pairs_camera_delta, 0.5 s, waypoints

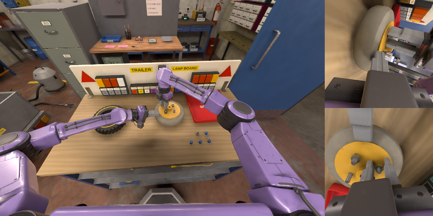R 11 -16 679, 0 66 75, -66 -56 50, 25. L -34 31 647, 85 -4 53, 33 -73 -59, 0. Base. Head -1 48. Camera 568, 0 -67 -74

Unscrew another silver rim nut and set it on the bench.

R: position x=-2 y=-5 z=+6 rotation rx=-0.1 ry=+48.9 rz=+54.6 grip=-3 | L: position x=+0 y=+4 z=+5 rotation rx=-0.3 ry=-0.5 rz=+0.4 | base forward=+0 left=+0 turn_left=+0.0
